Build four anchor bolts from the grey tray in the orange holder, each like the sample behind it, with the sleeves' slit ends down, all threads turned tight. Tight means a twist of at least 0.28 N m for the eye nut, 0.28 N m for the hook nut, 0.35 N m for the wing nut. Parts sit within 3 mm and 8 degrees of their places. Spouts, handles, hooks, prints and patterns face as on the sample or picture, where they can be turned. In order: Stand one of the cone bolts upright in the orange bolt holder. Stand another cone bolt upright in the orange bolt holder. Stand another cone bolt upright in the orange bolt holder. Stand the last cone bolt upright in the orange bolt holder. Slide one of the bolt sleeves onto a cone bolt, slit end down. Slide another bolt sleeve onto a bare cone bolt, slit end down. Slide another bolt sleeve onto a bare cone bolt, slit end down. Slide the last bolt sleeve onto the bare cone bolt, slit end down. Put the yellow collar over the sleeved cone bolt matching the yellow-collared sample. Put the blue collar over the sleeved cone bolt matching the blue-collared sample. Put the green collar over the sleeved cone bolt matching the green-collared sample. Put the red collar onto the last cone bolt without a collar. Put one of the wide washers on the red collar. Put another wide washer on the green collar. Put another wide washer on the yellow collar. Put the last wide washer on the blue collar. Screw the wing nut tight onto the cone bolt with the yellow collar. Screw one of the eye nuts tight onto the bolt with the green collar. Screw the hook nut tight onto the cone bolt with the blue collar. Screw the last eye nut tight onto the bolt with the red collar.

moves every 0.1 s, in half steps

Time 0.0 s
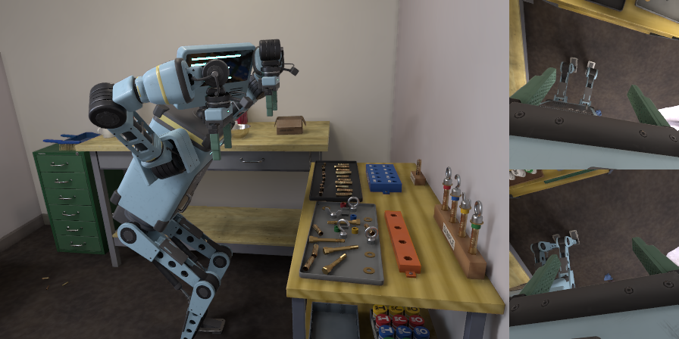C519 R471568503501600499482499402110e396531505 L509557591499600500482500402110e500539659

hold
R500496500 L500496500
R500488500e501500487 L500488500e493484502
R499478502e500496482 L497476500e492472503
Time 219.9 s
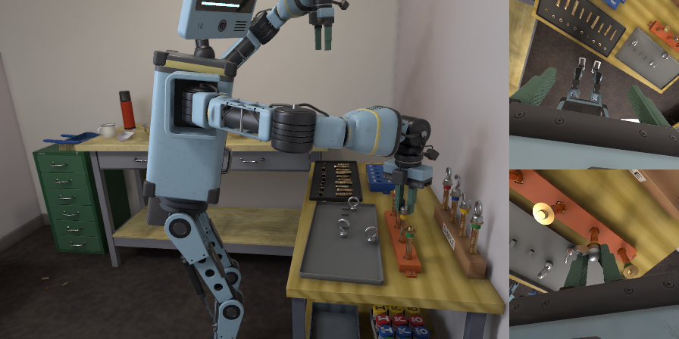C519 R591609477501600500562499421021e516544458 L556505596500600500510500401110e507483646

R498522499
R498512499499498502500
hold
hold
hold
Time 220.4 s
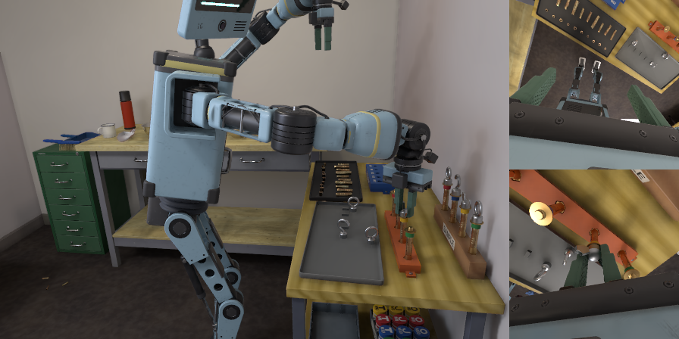C519 R591610477501600500563499422021e517545458 L556505596500600500510500401110e507483646

R498506499500500503511
hold
hold
hold
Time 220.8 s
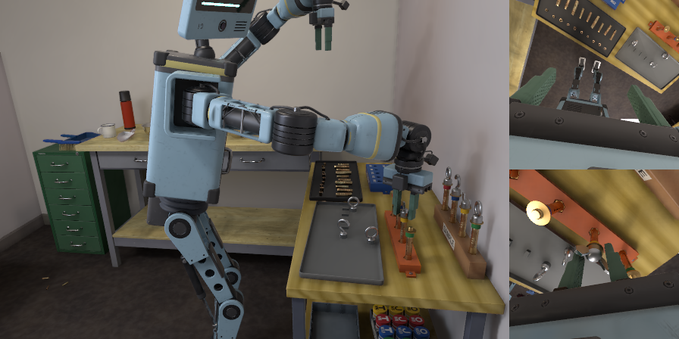C519 R591611477499600500563500422032e517546459 L556505596500600500510500401110e507483646

R500496500
R500482500
R499462502
R493442505498508499500e491470486
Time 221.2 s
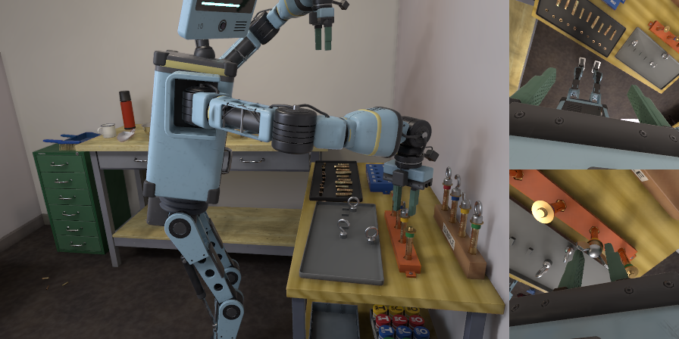C519 R591607477499600500563500422032e517544458 L556505596500600500510500401110e507483646

R482438508498518499500
R471462512500526500500
R466494515502532501500
R463520518502536501500
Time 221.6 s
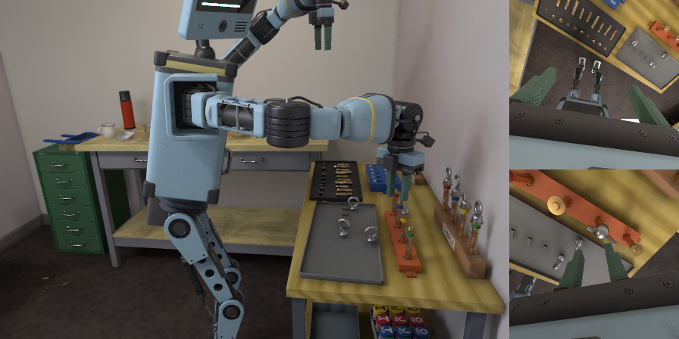C519 R585599479500600499548499412032e513540454 L556505596500600500510500401110e507483646

R463526518500538500500
R463528518500536500500
R463530518500536500500
R464536516500536500500
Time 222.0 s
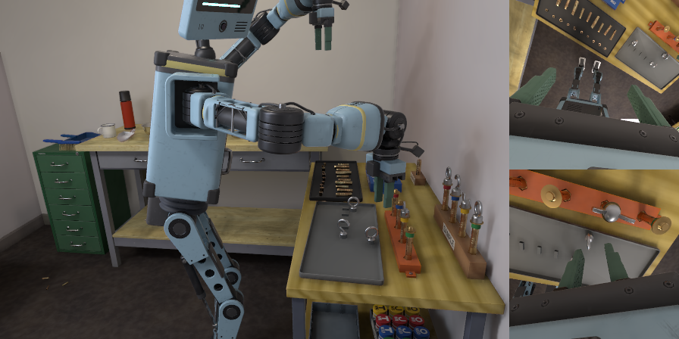C519 R577605483500600499523499403032e508542450 L556505596500600500510500401110e507483646

R466542515500532500500
R478544510500522500500
R490540505
R497524503503502500500
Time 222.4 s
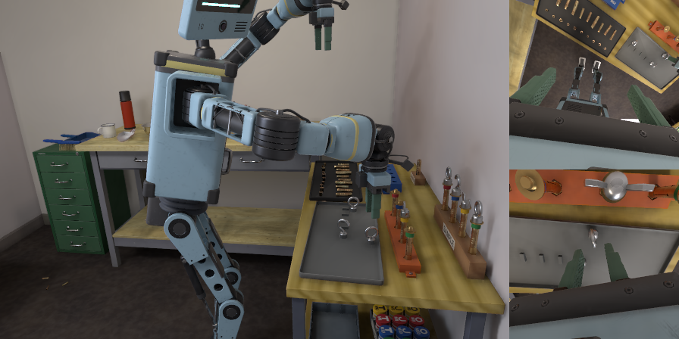C519 R572614486500600499506499400032e506545449 L556505596500600500510500401110e507483646

hold
R500500500500500500500
R500500500
R500504500
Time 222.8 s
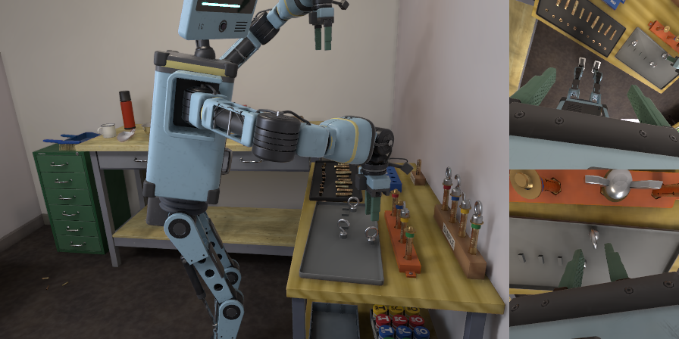C519 R572615486500600500506500400032e506546449 L556505596500600500510500401110e507483646

R501518498e503498503
R500536500500502500500
R500552500
R499562502
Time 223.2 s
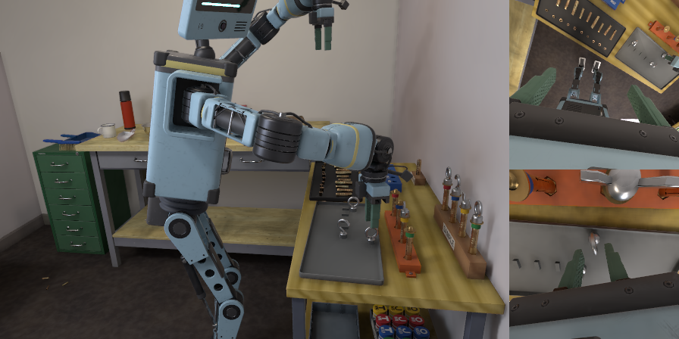C519 R572622486500600500505500400032e507547450 L556505596500600500510500401110e507483646

R500552500
R500534500
R500516500
hold
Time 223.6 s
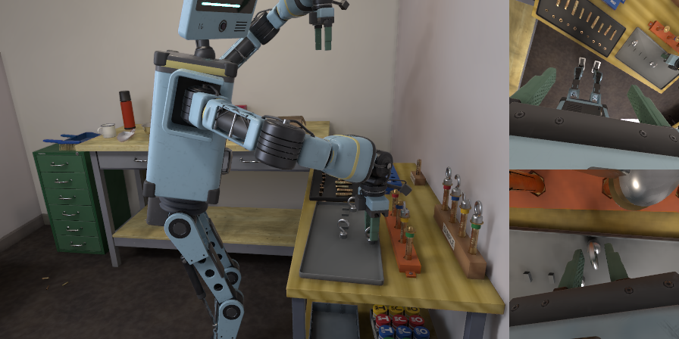C519 R572630486500600500505500400032e508551451 L556505596500600500510500401110e507483646

R500500500
hold
R500500500500500500468
hold
hold
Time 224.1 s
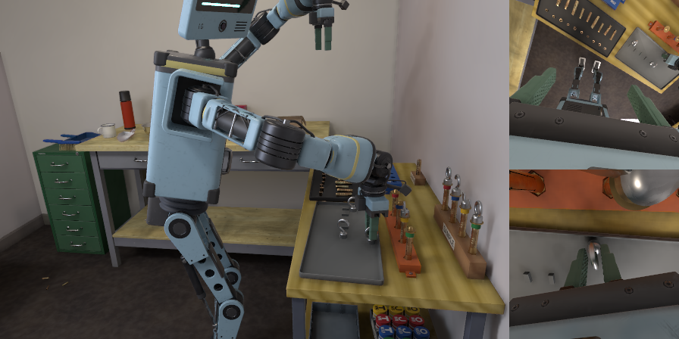C519 R572630486500600500505499400013e508551451 L556505596500600500510500401110e507483646

hold
hold
hold
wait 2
R501482498500498500500
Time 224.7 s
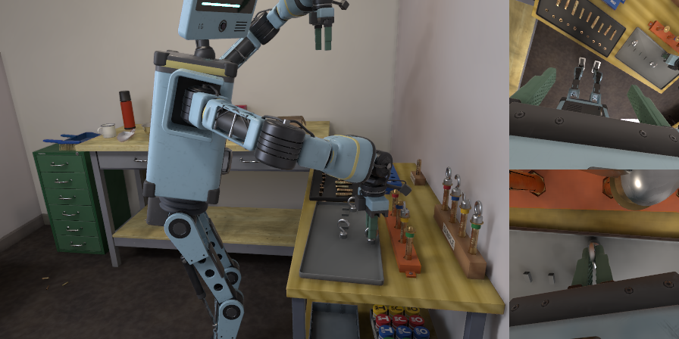C519 R572630486500600499505499400007e508551451 L556505596500600500510500401110e507483646

R501466496500492500500
R508454485500474500500
R512452474500456500500
R518450465500442500500
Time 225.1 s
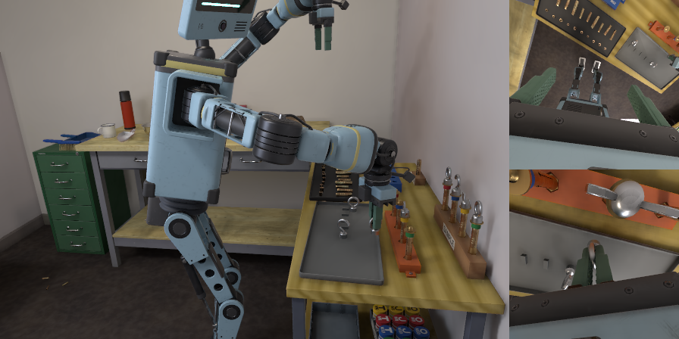C519 R574620482501600500528499404007e507547450 L556505596500600500510500401110e507483646

R519454461500436500500e498478496
R520452459500432500500
R520450459500432500500
R520452459499432502500
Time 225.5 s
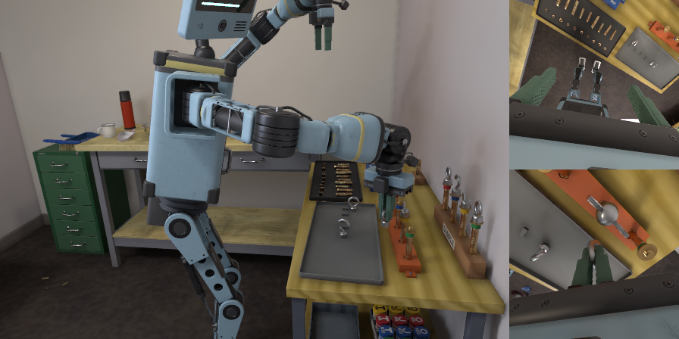C519 R578610473500600500571500430007e506543449 L556505596500600500510500401110e507483646

R523450459498432499500
R522452460500432500500
R522452460500432500500
R520452462500432500500
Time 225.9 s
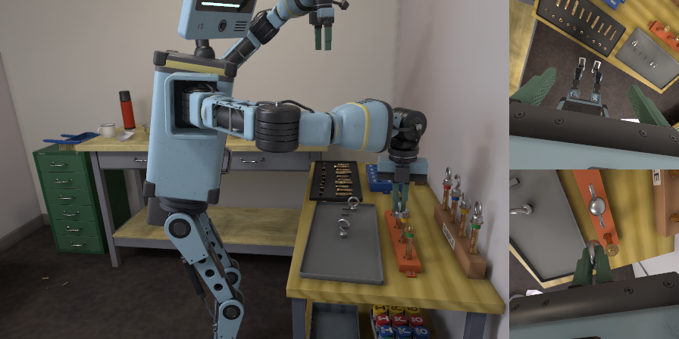C519 R583600464500600500596500472007e507541449 L556505596500600500510500401110e507483646

R519452461498432499500e509478505
R519456463498436499500
R518466468500444500500
R510496480500464500500
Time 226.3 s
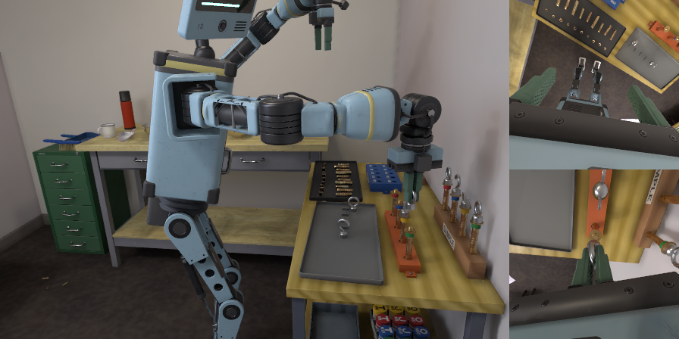C519 R587591457500600500599500515007e510537451 L556505596500600500510500401110e507483646

R505520491498484499500
R501522496
hold
R500500500500500500500
hold
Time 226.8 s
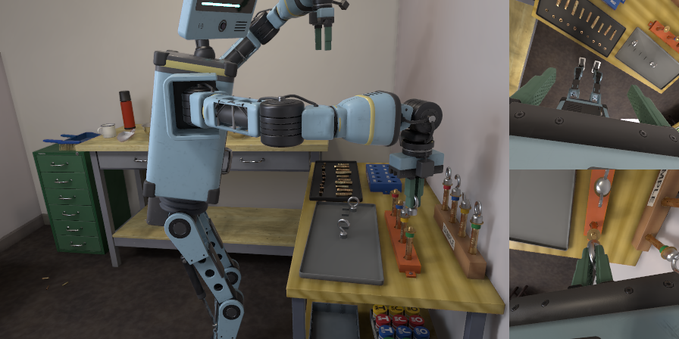C519 R587595456500600499598500519007e510538451 L556505596500600500510500401110e507483646

R499502502
R500514500
R500528500
R500538500
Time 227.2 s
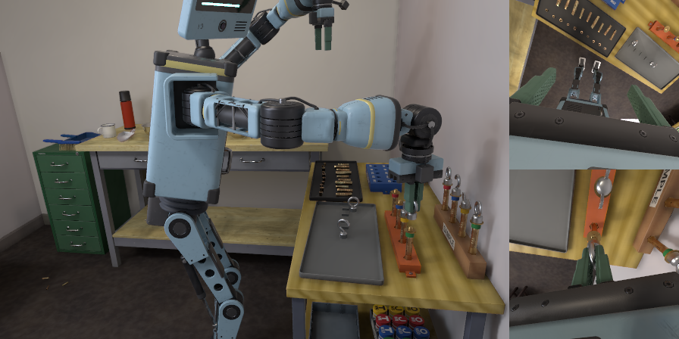C519 R587599456500600499598500519007e510540452 L556505596500600500510500401110e507483646

R499540502502500501500
R500530503
R502518501500500500500
hold
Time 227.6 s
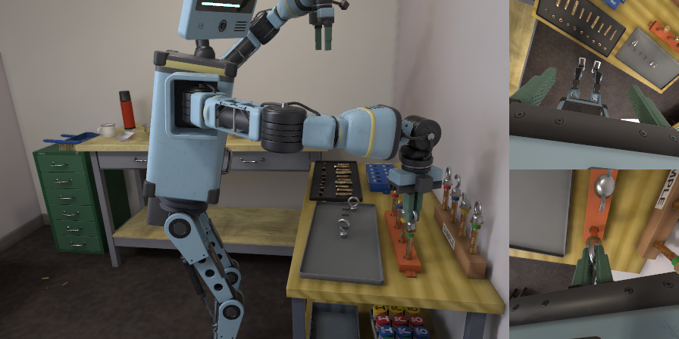C519 R587604457500600500598500519007e510542452 L556505596500600500510500401110e507483646

R499502502
hold
hold
R500502500500524500500
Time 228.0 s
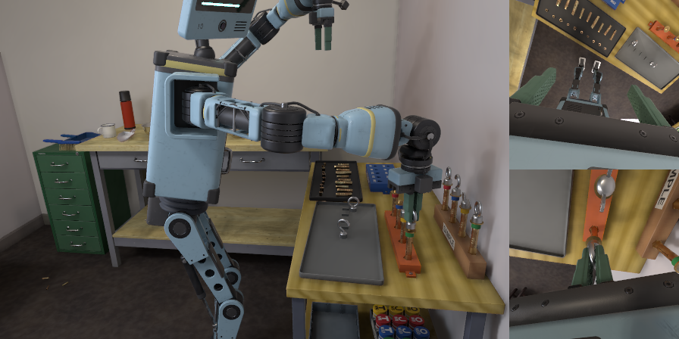C519 R587604457500600499598500517007e510542452 L556505596500600500510500401110e507483646

R500502500500554500500
R500504500500580500500e500496500
R499504502500600500500
R499504502500610500500
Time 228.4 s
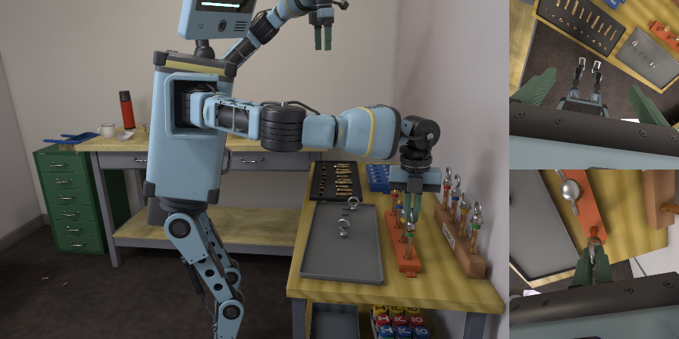C519 R587604457500600499590499456007e510542452 L556505596500600500510500401110e507483646

R500504500502610501500
R500504500502610501500e500498500
R499504502500612500500
R499504502500612500500
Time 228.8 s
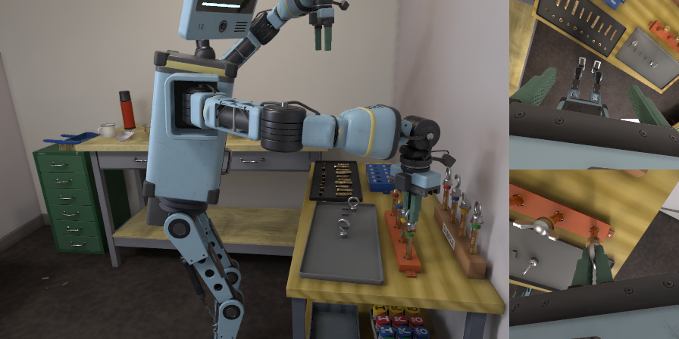C519 R587604457500600499530499405007e510542452 L556505596500600500510500401110e507483646

R499504502500610500500
R499504502502610501500e502498501
R500504500502612501500
R500504500502612501500
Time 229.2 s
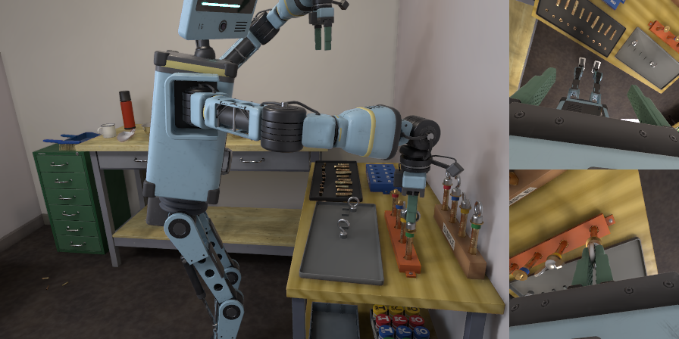C519 R587604457500600500451500413007e510542452 L556505596500600500510500401110e507483646

R499504502500610500500
R499504502500612500500e500498500
R500504500500610500500
R502504501502612501500
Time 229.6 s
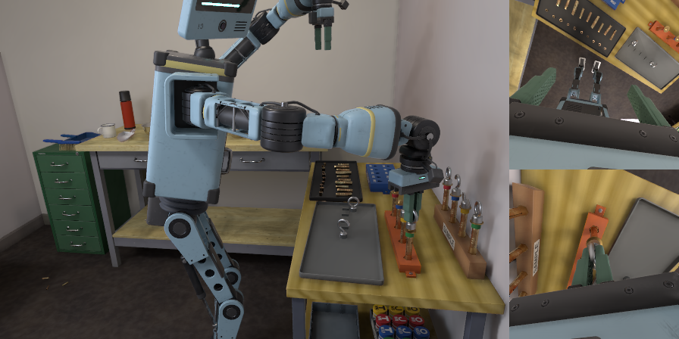C519 R587604457500600499403500475007e510542452 L556505596500600500510500401110e507483646

R502502501502610501500
R500502500500612500500e503498500
R500504500500612500500
R500504500500612500500
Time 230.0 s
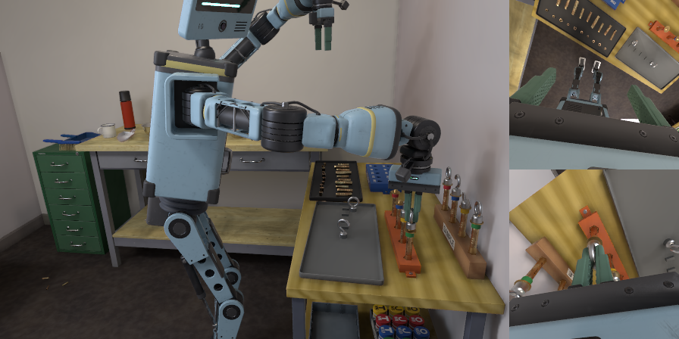C519 R587605457500600499416500554007e511542452 L556505596500600500510500401110e507483646

R500502500500608500500
R500502500500590500500
R500502500500568500500e500496500
R500502500500536500500
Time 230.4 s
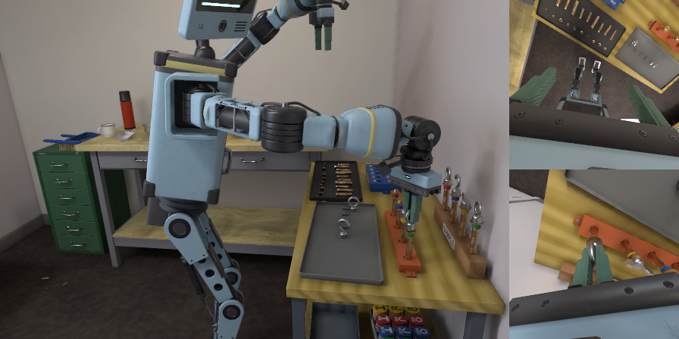C519 R587605457500600499461501592007e511542452 L556505596500600500510500401110e507483646

R500502500502512501500
hold
hold
R499502502500500500540
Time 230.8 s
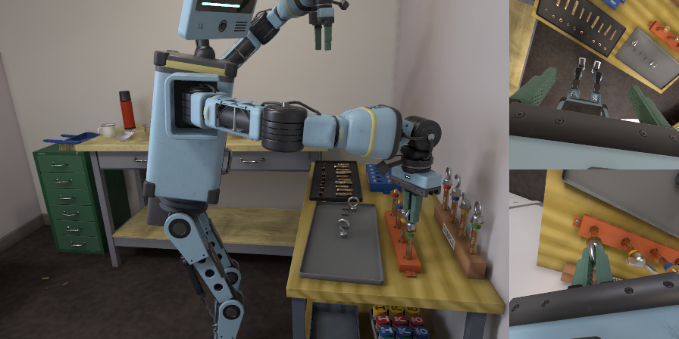C519 R587605457500600499463500593007e511542452 L556505596500600500510500401110e507483646

R499502502500500500540
R500502500500498500540
R500500500500498500529
R500500500
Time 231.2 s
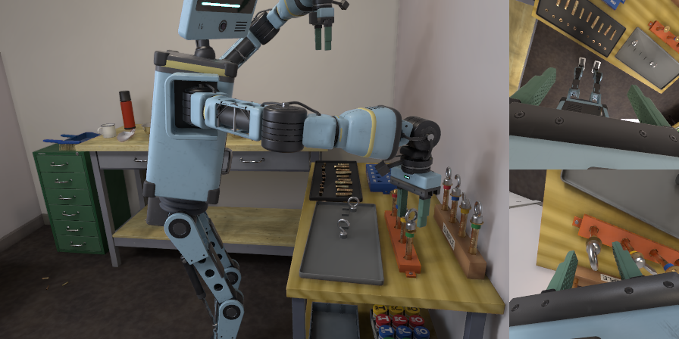C519 R587605457500600499462501593054e511542452 L556505596500600500510500401110e507483646

hold
R500500500502496501500
R500500500502476501500
R500500500500450500500
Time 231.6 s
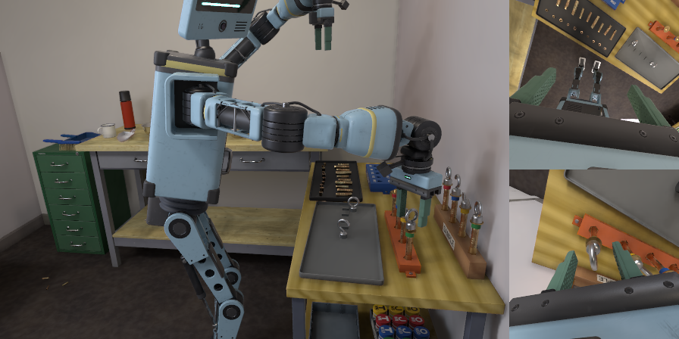C519 R587605457499600500451500587054e511542452 L556505596500600500510500401110e507483646

R500500500501420498500
R500500500501400498500
R500500500500390500500e500496500
R500502500500388500500
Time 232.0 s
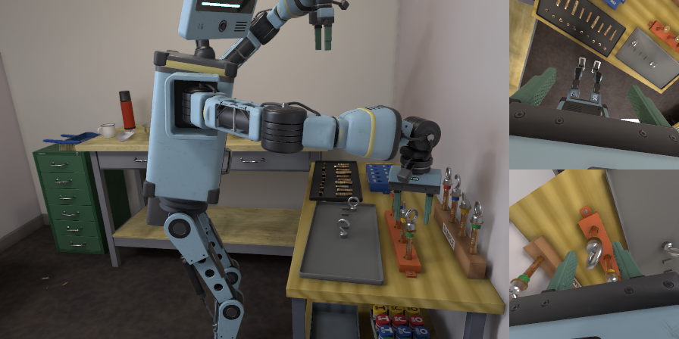C519 R587605457500600500405500532054e511542452 L556505596500600500510500401110e507483646

R500500500500388500500
R500500500500388500500
R500500500500390500500e502496501
R500502500500388500500
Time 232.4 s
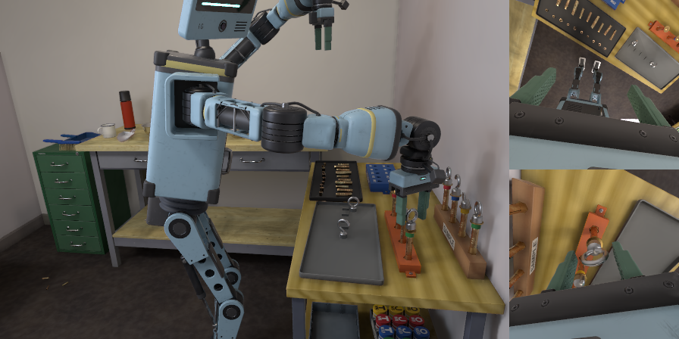C519 R587605457500600499412500452054e511542452 L556505596500600500510500401110e507483646

R500500500500388500500
R500502500500390500500
R500500500500388500500e503496500
R498500499500388500500
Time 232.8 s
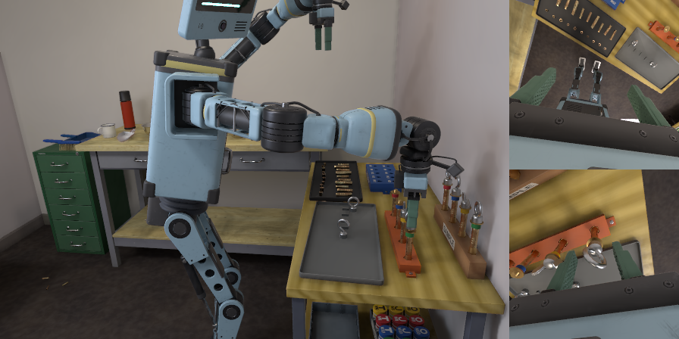C519 R587605457500600499475499403054e511542452 L556505596500600500510500401110e507483646

R500498500500390500500
R500500500502388501500
R500500500500388500500
R500500500500390500500e500496500
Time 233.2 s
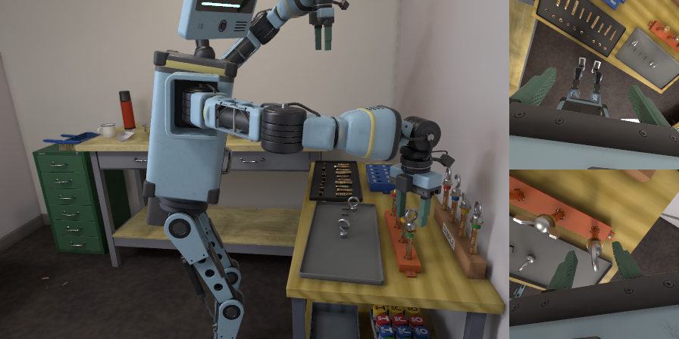C519 R587605457500600500555500416054e510542452 L556505596500600500510500401110e507483646

R500500500500390500500
R502500501500388500500
R500502500500388500500
R500500500500390500500e500496500
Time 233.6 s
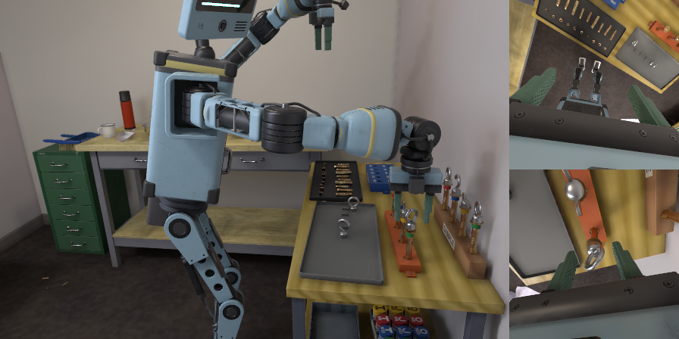C519 R587605457500600500599500483054e511542452 L556505596500600500510500401110e507483646

R498500499500388500500
R500500500500390500500
R500502500500388500500
R500500500500388500500
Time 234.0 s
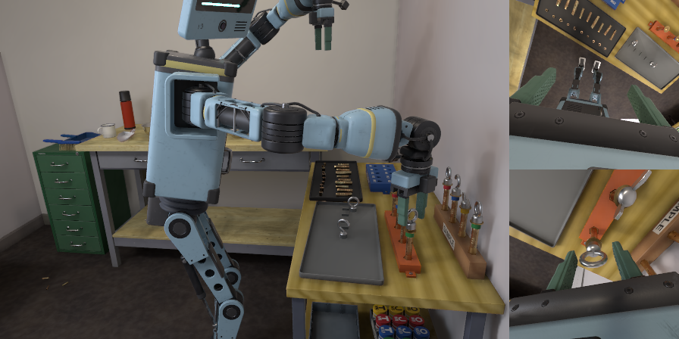C519 R587605457500600500579500561054e511542452 L556505596500600500510500401110e507483646

R500500500500388500500e500494500
R500500500500392500500
R501498498500410500500
R500500500502432501500
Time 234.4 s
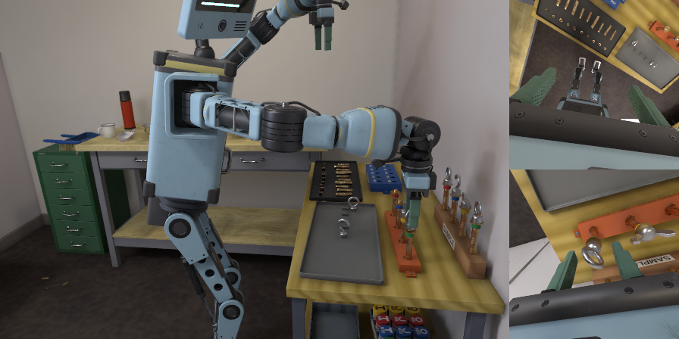C519 R587605457500600499519501598054e511542452 L556505596500600500510500401110e507483646

R500500500502462501500
hold
hold
R500500500500500500460
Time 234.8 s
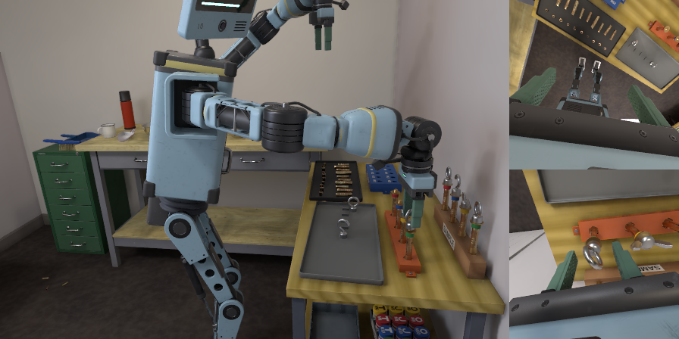C519 R587605457499600500509500600054e511542453 L556505596500600500510500401110e507483646

R500500500500500500460
R500500500500500500460
R500500500500500500461
hold
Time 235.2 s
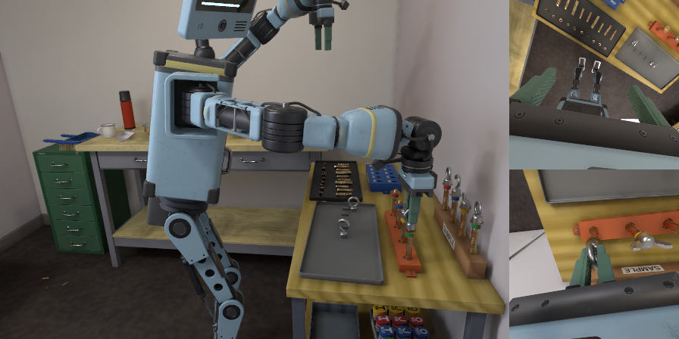C519 R587605457499600500508500600007e511542453 L556505596500600500510500401110e507483646

hold
R500500500501504498500
R500500500498526499500
R502500501500552500500
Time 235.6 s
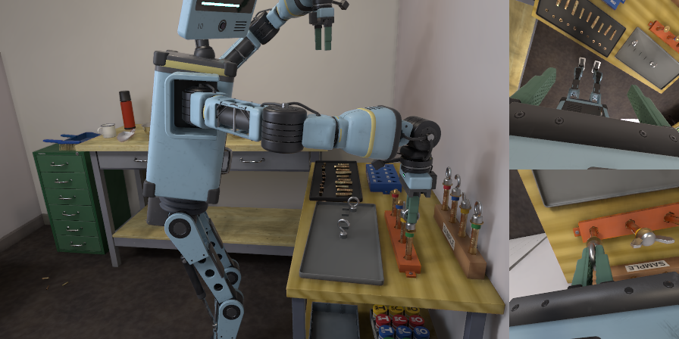C519 R587605457499600499521501598007e511542452 L556505596500600500510500401110e507483646

R502500501500580500500e500496500
R502500501500600500500
R500500500498610499500
R500500500498612499500
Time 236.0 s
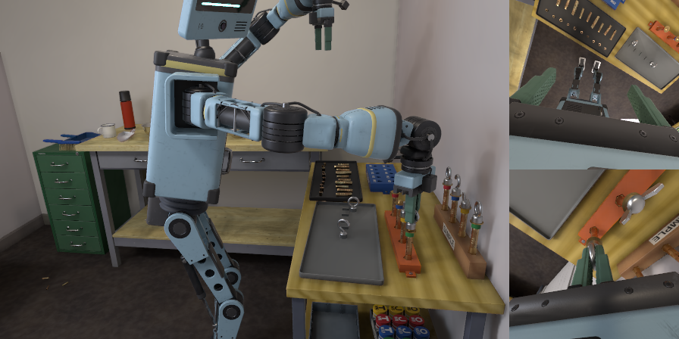C519 R587605457500600499581501558007e511542452 L556505596500600500510500401110e507483646

R500500500500612500500e498496499
R500500500500610500500
R500500500500612500500
R500500500500614500500
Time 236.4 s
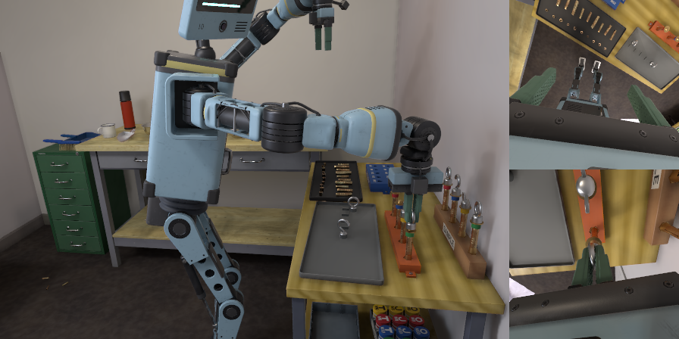C519 R587605457500600500598500480007e511542452 L556505596500600500510500401110e507483646

R500500500500612500500
R500500500500612500500e502496501
R500500500499612502500
R500500500499610502500
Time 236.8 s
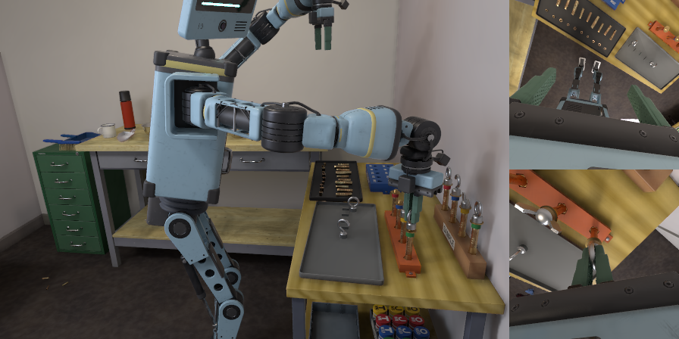C519 R587605457500600499552499414007e511542452 L556505596500600500510500401110e507483646

R499502502500610500500
R499500502500612500500e498496499
R499500502502612501500
R500500500502610501500
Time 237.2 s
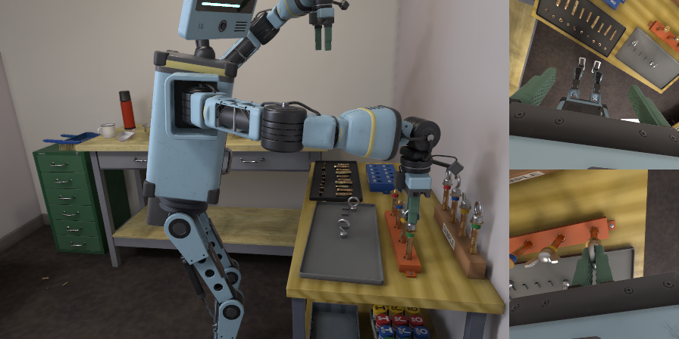C519 R587605457500600499472499404007e511542452 L556505596500600500510500401110e507483646

R499500502502610501500
R499500502502612501500e500498500
R499500502500612500500
R499500502502612501500
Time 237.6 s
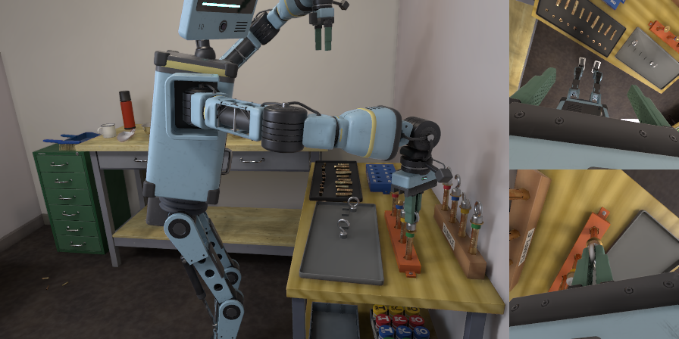C519 R587605457500600499411499455007e511542452 L556505596500600500510500401110e507483646

R499500502503610500500
R499500502503612500500e500496500
R500500503500612500500
R500500503500612500500
